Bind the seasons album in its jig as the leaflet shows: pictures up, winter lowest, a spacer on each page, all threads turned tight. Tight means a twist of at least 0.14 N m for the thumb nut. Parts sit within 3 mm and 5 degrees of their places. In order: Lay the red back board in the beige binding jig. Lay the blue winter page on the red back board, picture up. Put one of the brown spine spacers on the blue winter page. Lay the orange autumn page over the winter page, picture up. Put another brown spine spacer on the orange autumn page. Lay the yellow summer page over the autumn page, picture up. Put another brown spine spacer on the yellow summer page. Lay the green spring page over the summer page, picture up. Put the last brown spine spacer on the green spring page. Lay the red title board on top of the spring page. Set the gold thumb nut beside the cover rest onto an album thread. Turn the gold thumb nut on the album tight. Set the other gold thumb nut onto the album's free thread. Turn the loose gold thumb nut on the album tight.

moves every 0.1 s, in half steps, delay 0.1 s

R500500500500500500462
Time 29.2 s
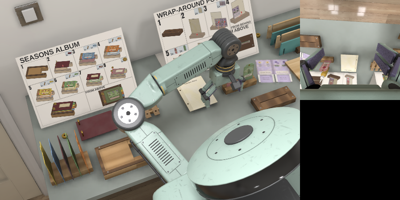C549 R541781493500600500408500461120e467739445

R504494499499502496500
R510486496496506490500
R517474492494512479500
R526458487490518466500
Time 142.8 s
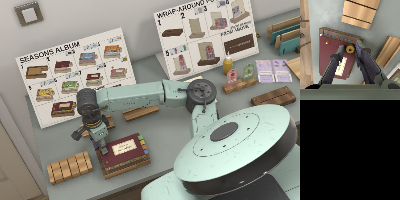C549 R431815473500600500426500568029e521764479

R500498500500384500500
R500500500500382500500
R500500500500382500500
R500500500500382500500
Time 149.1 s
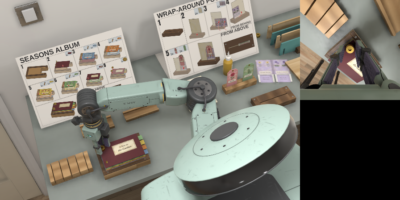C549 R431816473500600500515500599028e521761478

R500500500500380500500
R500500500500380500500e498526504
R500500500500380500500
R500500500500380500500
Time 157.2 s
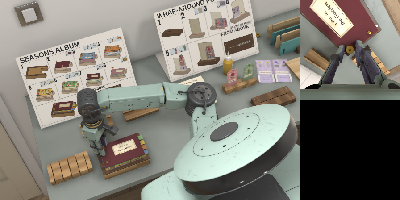C549 R431816473500600500477500403025e521768479

hold
hold
R500498500500500500492
hold
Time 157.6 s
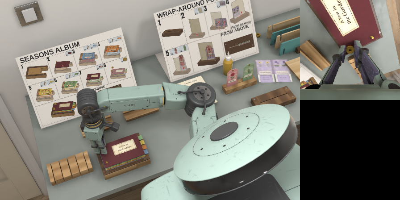C549 R431816473500600500483500401020e520768479

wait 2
R500500500500548500500
R500500500500596500500
R500498500500616500500
R500498500500620500500
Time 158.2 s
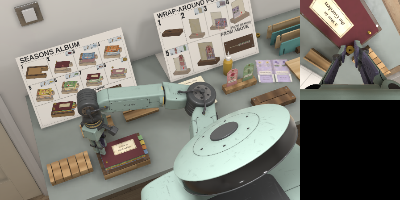C549 R431816473500600500443500418020e521766479

R500498500500620500500
R500498500500620500500
R501500499500618500500
R501500499499620499500
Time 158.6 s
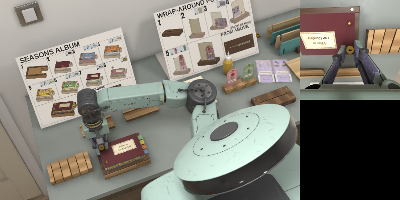C549 R431816473500600500400500490020e521762479

R500498500499618499500
R500498500500618500500
R500498500501620499500
R500500500501618499500
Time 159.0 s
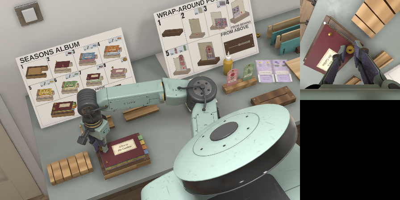C549 R431816473500600500428500570020e521757478

R500500500500618500500
R500500500500620500500
R500498500500616500500
R500498500500618500500e500480494
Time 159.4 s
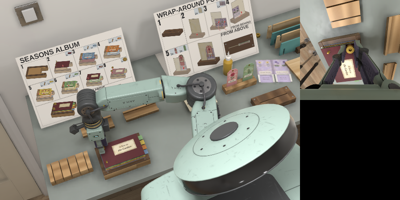C549 R431816473500600500506500600020e521752476

R500498500500618500500
R500500500500620500500
R500500500501620499500
R501498499501618499500e499496499
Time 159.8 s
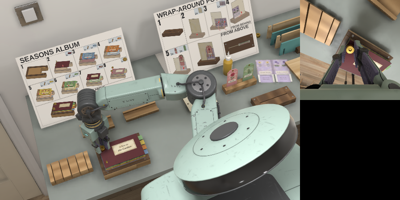C549 R431816473500600500580500561020e521747475

R501498499500620500500
R500500500499620499500e500500500
R500500500499618499500e497506503
R500500500500618500500
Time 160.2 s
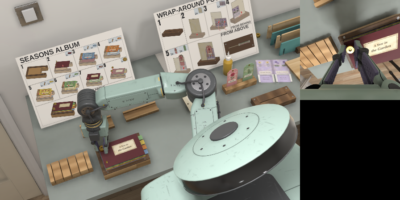C549 R431816473500600500598500480020e521747475

R500498500500620500500e499480493
R500498500500612500510
R500498500500570500508
hold
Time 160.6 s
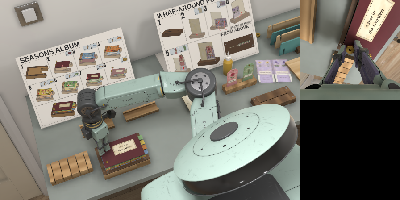C549 R431816473500600500552500415022e521743473

R500500500499504499500
R500502500500492500500
R500502500500454500500
R500500500500410500500
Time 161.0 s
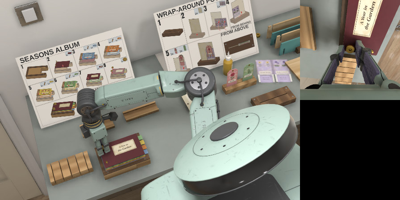C549 R431816473500600500553500415028e521744474

R500500500500388500500
R500500500500384500500
R500500500500382500500e502534511
R500500500500384500500
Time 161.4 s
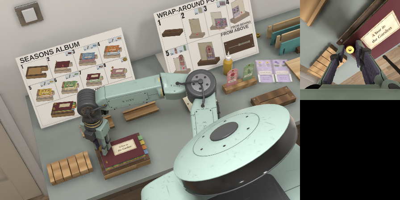C549 R431816473500600499598500479028e521750476

R500500500500386500500
R500500500500384500500
R500500500500384500500
R500500500500382500500
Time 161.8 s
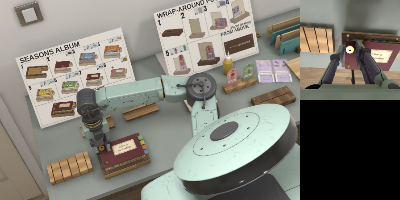C549 R431816473501600500581500558028e521755477

R501500499500384500500
R501502499499386501500
R500500500499382501500
R500500500500382500500e498526504
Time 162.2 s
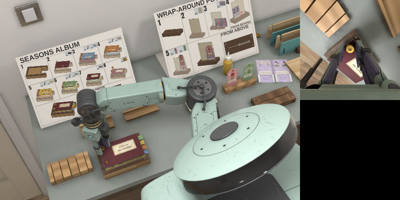C549 R431816473500600499511501599028e522760478

R500500500500382500500
R500500500500384500500
R499500501500386500500
R500500500500384500500
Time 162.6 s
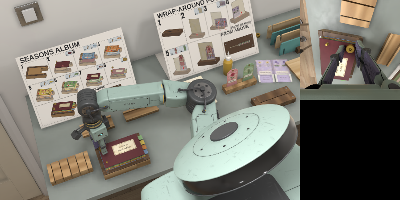C549 R431816473500600500432500573028e521764479

R500500500500386500500
R500500500500384500500
R500500500500386500500
R500500500500384500500
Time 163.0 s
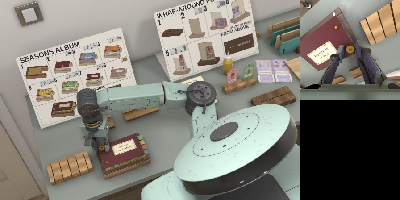C549 R431816473500600500400500499028e521767479

R500500500500382500500
R500500500500382500500
R500500500500384500500
R500500500500390500472
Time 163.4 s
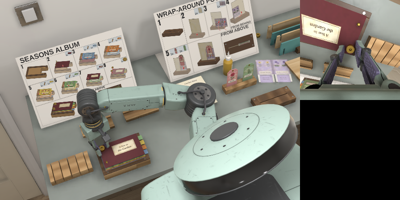C549 R431816473500600500434500425028e520769479

R500502500500430500500e499516501
hold
R500500500500496500500
hold
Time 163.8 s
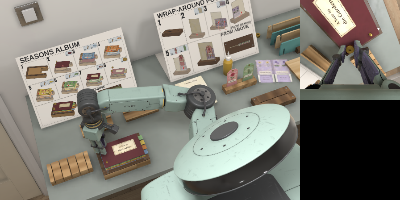C549 R431816473500600500470500405021e520771480

hold
hold
hold
R500500500500550500500
R500500500500598500500
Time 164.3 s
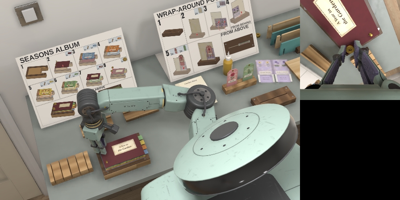C549 R431816473500600500467500405020e520770480

R500500500500618500500
R500500500500620500500
R500500500500622500500
R500500500500620500500
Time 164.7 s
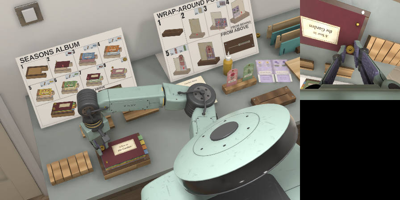C549 R431816473500600500407500462020e521767479

R500500500500620500500
R500500500500622500500
R500500500500620500500
R500500500500622500500e501490499
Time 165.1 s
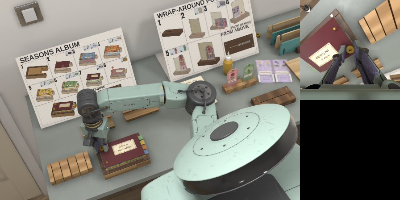C549 R431816473500600500412500548020e521764479

R500500500500620500500
R500500500500620500500
R500500500500620500500
R500500500500620500500
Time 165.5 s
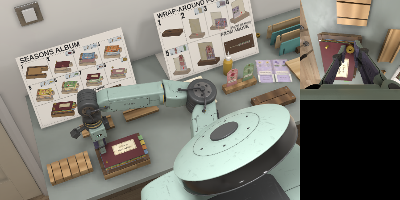C549 R431816473500600500480500598020e521761479

R500500500499620499500
R500500500499620499500
R500500500501620499500
R501500499501622499500e502480496
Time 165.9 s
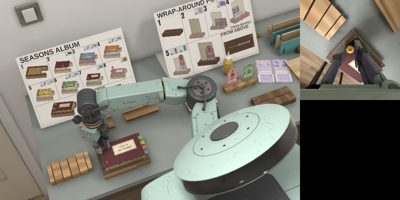C549 R431816473500600499562500579020e521756477

R501500499500622500500
R501500499500622500500
R500500500500620500500
R500500500499622499500
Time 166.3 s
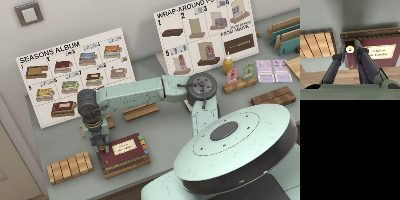C549 R431816473500600500600500503021e522751476

R501500499499622499500
R500500500500616500500
R500500500500572500500
hold
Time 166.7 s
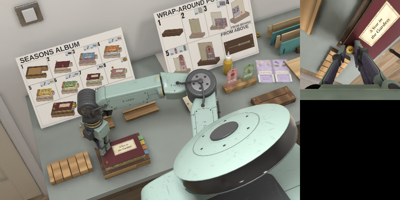C549 R431816473500600500570500429021e521745474

hold
hold
R500500500501500499516
hold
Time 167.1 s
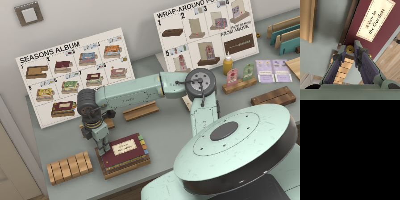C549 R431816473500600500567500425021e521745474

R500500500500500500500
hold
hold
hold
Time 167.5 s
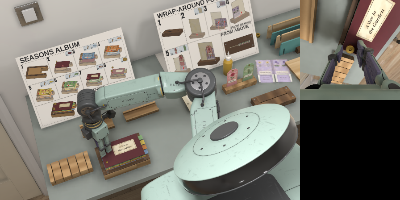C549 R431816473500600500566500425036e521745474

R500490500
R504476502
R517462509501494499500e518508502
R539452521503484497500e537518504
R564450536504464496500e558508497
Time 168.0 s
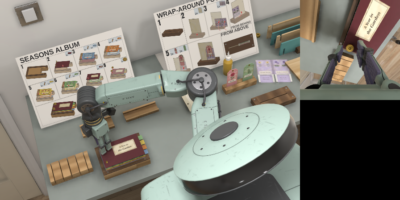C549 R434810474501600500569500427036e525746474

R582456546506442495500e574500491
R592464551506430495500e580504488
R597472554506426492500
R600478557505424490500
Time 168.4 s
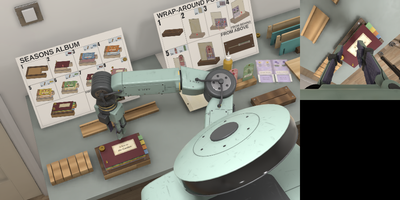C549 R451801484502600505592500462036e542747472

R599482555506422489500e577502474
R597484554505424487500e573498470
R602482555506424486500
R599482555503426486500
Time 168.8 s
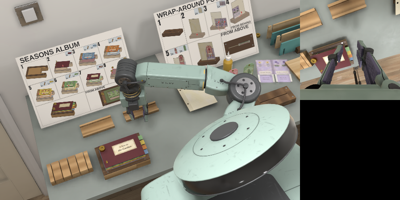C549 R472797496505599511598493517036e558747466

R600482557502424484500
R600482557503424483500
R599484555502426482500
R600482557503424480500
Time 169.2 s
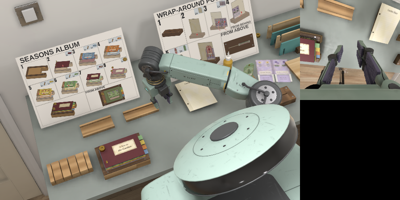C549 R493794507508598517574483565036e571750459

R600482557502424479500
R602484555501424477500
R602486555501424477500
R599488555501426477500
